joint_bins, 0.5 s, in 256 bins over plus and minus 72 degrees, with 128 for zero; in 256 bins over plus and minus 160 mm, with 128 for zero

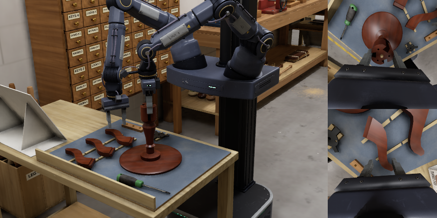R joints 8 57 -4 97 -37 27 -38, 472 -246 83, 0 0 -100, 87 -49 -1, 55. L joints -13 60 15 74 -37 61 0, 542 3 234, 0 0 -100, -70 -71 0, 57. Torso joints 577. Base. Camera 1725 1027 848, -72 -58 -37, -62 79 -3

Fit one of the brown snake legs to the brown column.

129 133 127 126 127 125 129 121 128 128 128 128 128 128 128 109 128 128 128 128
